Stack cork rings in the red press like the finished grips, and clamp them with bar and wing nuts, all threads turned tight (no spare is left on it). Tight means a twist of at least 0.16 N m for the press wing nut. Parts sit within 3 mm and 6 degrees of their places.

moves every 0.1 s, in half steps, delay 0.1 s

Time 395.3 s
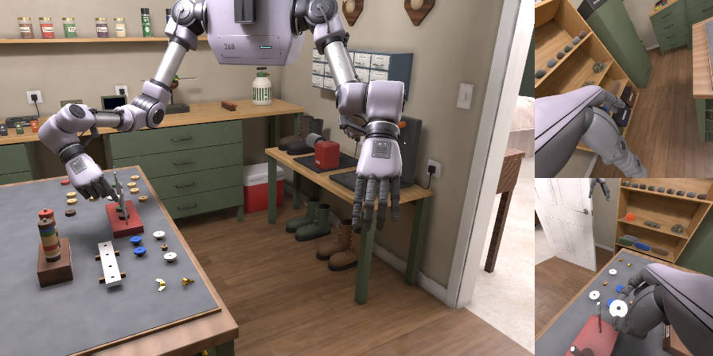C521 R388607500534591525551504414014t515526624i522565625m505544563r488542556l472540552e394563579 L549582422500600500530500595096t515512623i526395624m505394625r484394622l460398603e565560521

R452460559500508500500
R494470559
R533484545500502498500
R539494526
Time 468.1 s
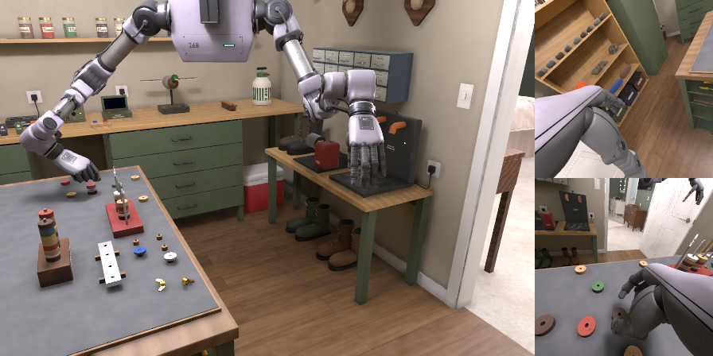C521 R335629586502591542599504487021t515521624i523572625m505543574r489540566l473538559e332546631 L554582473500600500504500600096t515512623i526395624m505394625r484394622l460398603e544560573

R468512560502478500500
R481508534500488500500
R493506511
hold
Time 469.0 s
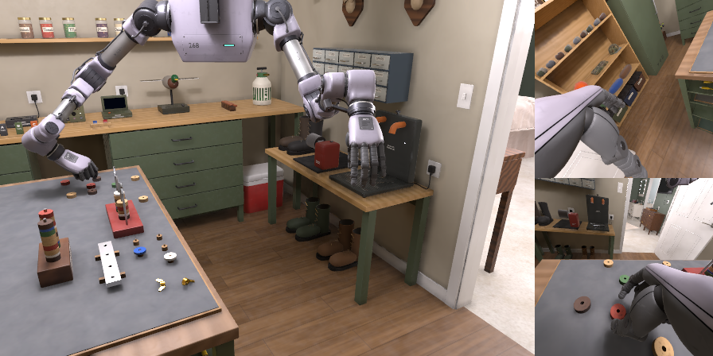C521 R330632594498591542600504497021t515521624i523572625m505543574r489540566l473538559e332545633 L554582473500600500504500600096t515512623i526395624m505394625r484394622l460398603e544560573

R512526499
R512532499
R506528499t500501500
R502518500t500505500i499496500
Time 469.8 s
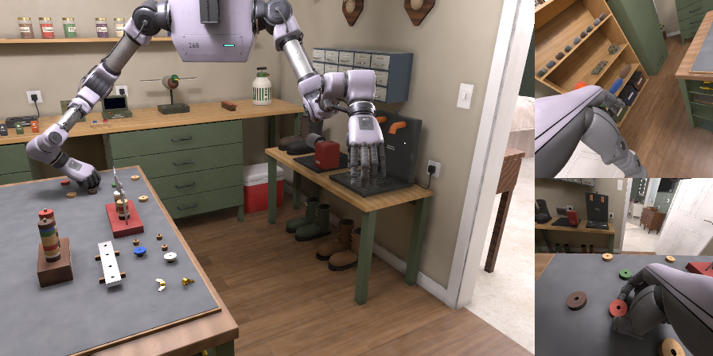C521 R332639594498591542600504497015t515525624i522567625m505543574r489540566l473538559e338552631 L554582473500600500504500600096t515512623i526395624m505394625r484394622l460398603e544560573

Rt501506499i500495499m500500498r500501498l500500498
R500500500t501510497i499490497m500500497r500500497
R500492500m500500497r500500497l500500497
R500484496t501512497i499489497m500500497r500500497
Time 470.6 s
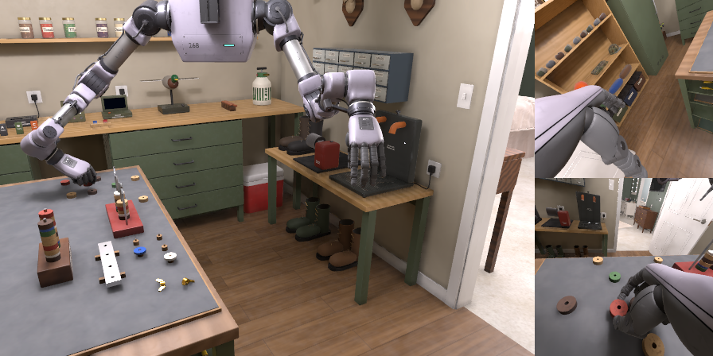C521 R333632584502590543599504485012t514527624i522566625m505544568r489540560l473538555e335549628 L554582473500600500504500600096t515512623i526395624m505394625r484394622l460398603e544560573

R529452411500534500500m500500497r500501497l500501498
R543454415500534500500
R552456420500532500500t503511497m500500497l500501498
R556456422500532500500m500501498r500501499
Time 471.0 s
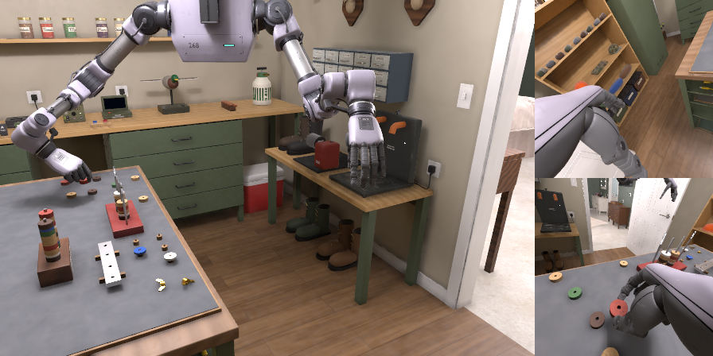C521 R341622565512590541592505461013t514527624i522566625m505544565r488541557l473539553e333548623 L554582473500600500504500600096t515512623i526395624m505394625r484394622l460398603e544560573

R558454422500534498500
R556456422500534498500m500501499r500502499l500501499
R554456422500534500500
R556456424498532500500
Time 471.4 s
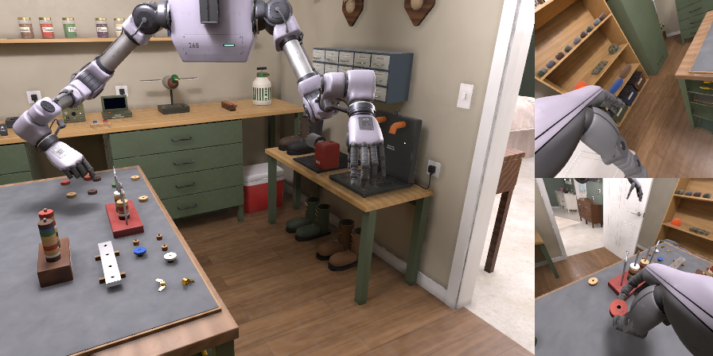C521 R354612548522590537579505439013t514527624i522566625m505545563r488543556l472540551e334550620 L554582473500600500504500600096t515512623i526395624m505394625r484394622l460398603e544560573

R556456424498532500500
R556458424500534498500
R559458426500534498500
R562460435500534500500
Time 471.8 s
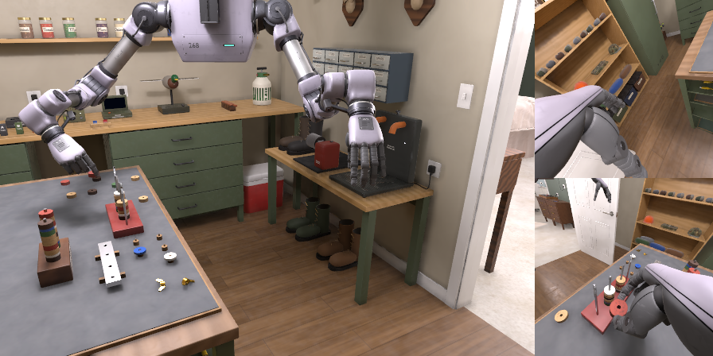C521 R367603531531590530562505422013t514527624i522566625m505545563r488543555l472540551e341556615 L554582473500600500504500600096t515512623i526395624m505394625r484394622l460398603e544560573

R561470468500530500500
R554484500498524500500
R533496511
R513504505500504500500
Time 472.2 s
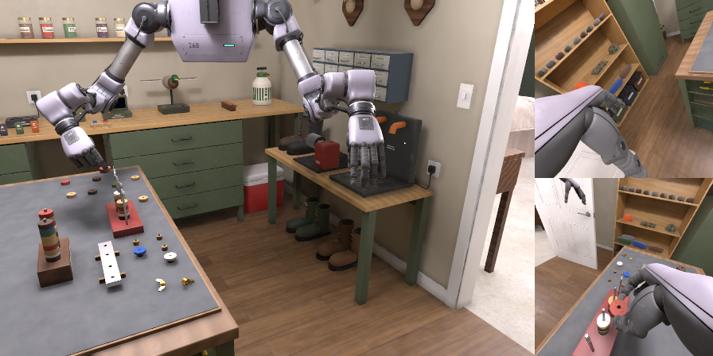C521 R378598527535591524548504412013t514527624i522566625m505545563r488543555l472540551e347562617 L554583473500600500504500600096t515512623i526395624m505394625r484394622l460398603e544560573

hold
hold
hold
hold
R511502509
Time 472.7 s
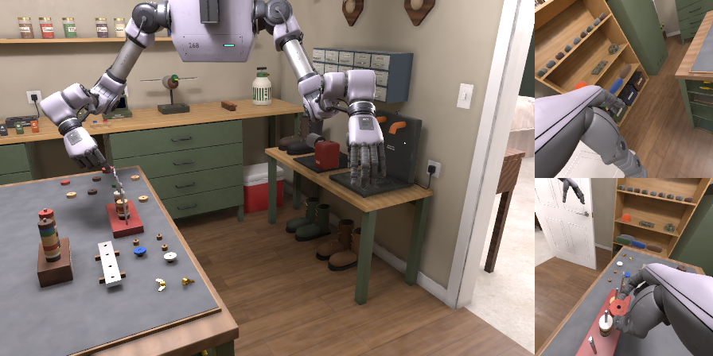C521 R378599527535590524547505412013t514527624i522566625m505545563r488543555l472540551e348562617 L554582473500600500504500600096t515512623i526395624m505394625r484394622l460398603e544560573

R524504518
R524508516
R515512510
R509514505
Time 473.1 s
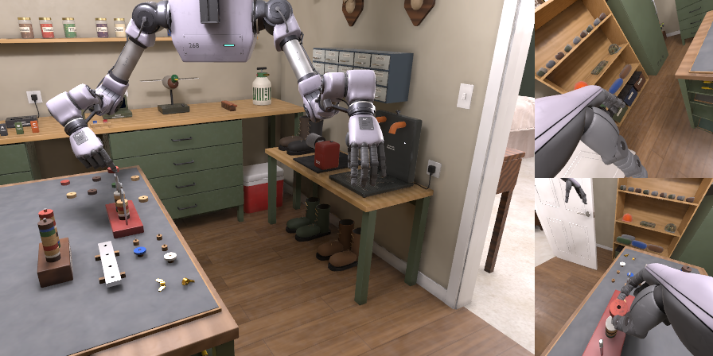C521 R382600530535591524547504412013t514527624i522566625m505545563r488543555l472540551e351564620 L554582473500600500504500600096t515512623i526395624m505394625r484394622l460398603e544560573

R502516502
R500518500
R500522500
R500536500
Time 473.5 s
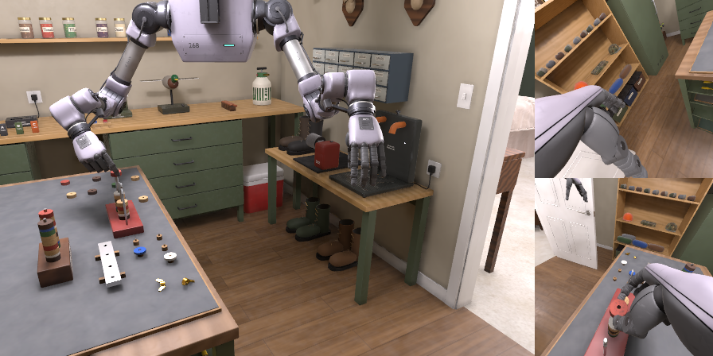C521 R383604531535590524547504412013t514527624i522566625m505545563r488543555l472540551e354566621 L554582473500600500504500600096t515512623i526395624m505394625r484394622l460398603e544560573

R500548500
R500550500
R500544500t502508499i499491498
R500528500t501503499i500497499
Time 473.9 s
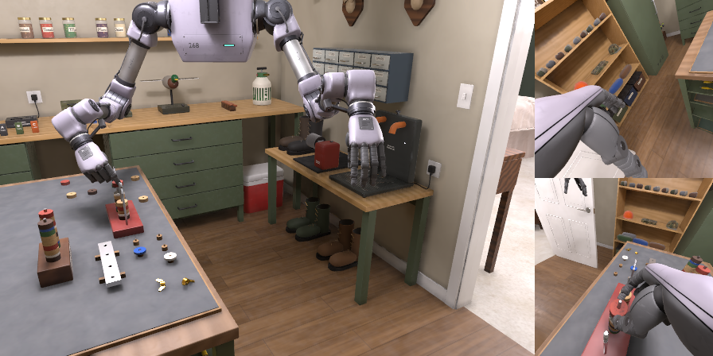C521 R383614531536590524547505412013t514527624i522566625m505545563r488543555l472540551e359569620 L554582473500600500504500600096t515512623i526395624m505394625r484394622l460398603e544560573

R500512500t500499500i500501500
R498504500
Rt500499500i500501500
R500500500
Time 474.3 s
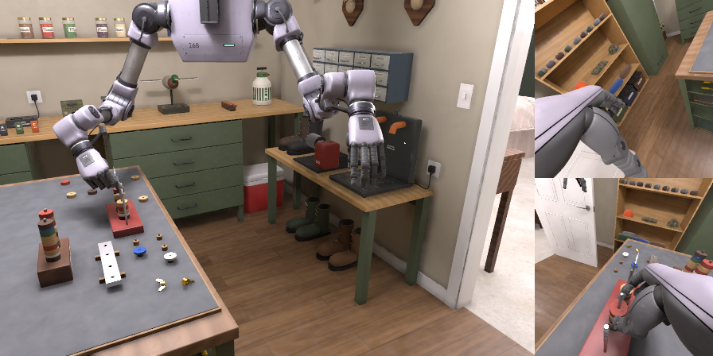C521 R383616531535590524547504412016t514526624i522568626m505545563r488543555l472540551e360569620 L554582473500600500504500600096t515512623i526395624m505394625r484394622l460398603e544560573

Rt500497500i500503500
Rt500497500i500503500
Rt500497500m500499502r500499502l500499502
R496498498t500498500m500499506r500498506l500499504
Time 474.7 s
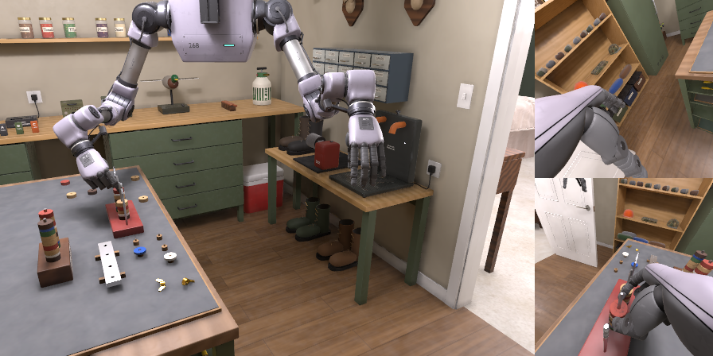C521 R383616531535590524547505412020t514523624i523571626m505545563r488543556l472540551e360569620 L554582473500600500504500600096t515512623i526395624m505394625r484394622l460398603e544560573

R477486488t501498500r500497506l501498505
R452476479m500500506r500498506l500499505
R424474486500498500500m500500506r500499505l500499504
R410482503500496500500l500500503
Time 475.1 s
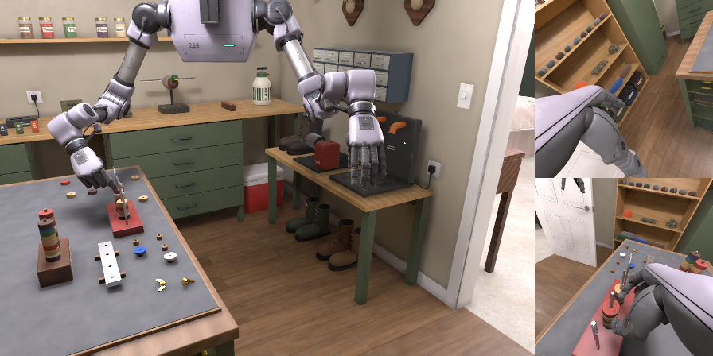C521 R376613528535591524548504412021t515521624i523572626m505544570r489540563l473538557e351564617 L554582473500600500504500600096t515512623i526395624m505394625r484394622l460398603e544560573

R413502533500496500500
R420522559500494500500m500500501r500500501
R427534572500492500500
R429534574500492500500
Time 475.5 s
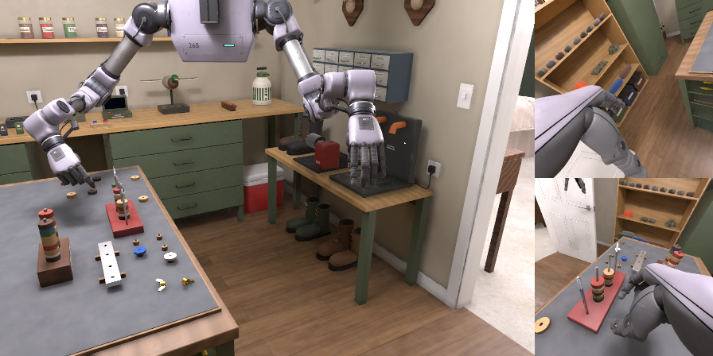C521 R357615537534591525551505414021t515521624i523572626m505544574r489540566l473538559e336551623 L554583473500600500504500600096t515512623i526395624m505394625r484394622l460398603e544560573

R427534574500492500500
R429534572500494500500
R427536574500494500500
R429534574500492500500
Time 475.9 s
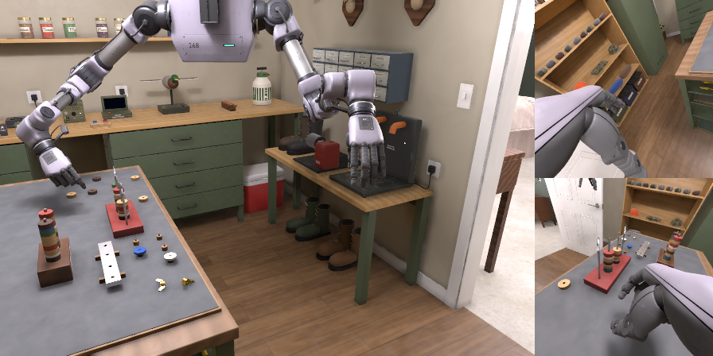C521 R342622553533591527556504417021t515521624i523572626m505544574r489540566l473538559e328541629 L554582473500600500504500600096t515512623i526395624m505394625r484394622l460398603e544560573

R431532572500492500500
R433532571502492500500
R438528565502492500500
R455518547500494500500
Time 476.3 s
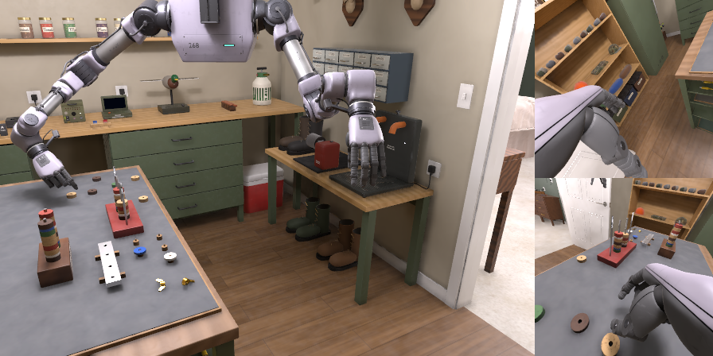C521 R326629569532590529561504421021t515521624i523572626m505544574r489540566l473538559e327539629 L554582473500600500504500600096t515512623i526395624m505394625r484394622l460398603e544560573

R476512525
R491508509
hold
hold
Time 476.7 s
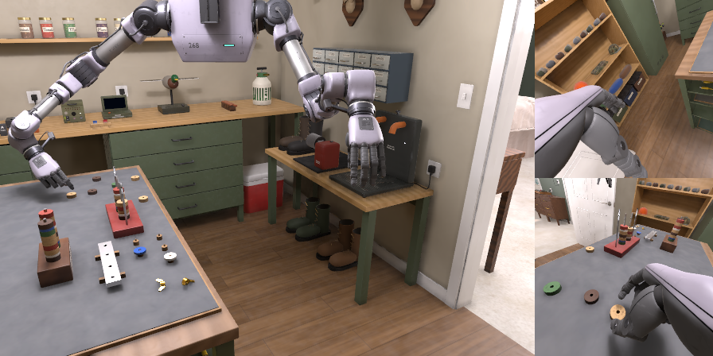C521 R322632573531590529562504422021t515521624i523572626m505544574r489540566l473538559e327540628 L554582473500600500504500600096t515512623i526395624m505394625r484394622l460398603e544560573

hold
R506514495
R509528491
R509534491
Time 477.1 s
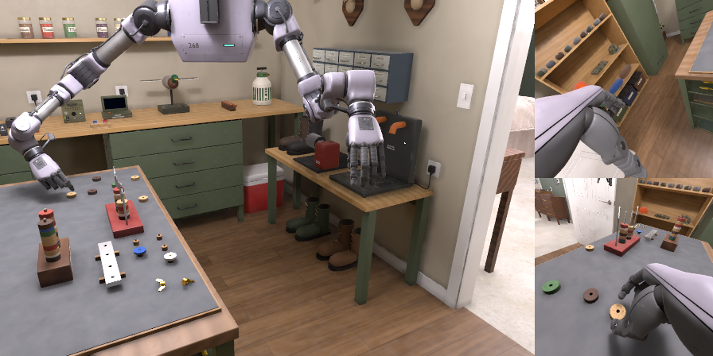C521 R323635572531590529562504422021t515521624i523572626m505544574r489540566l473538559e329543627 L554582473500600500504500600096t515512623i526395624m505394625r484394622l460398603e544560573

R504528496t500501500i500498500
R500518498500500502500t500504500i500495500
R500510500
R500504500t500504500i500495500
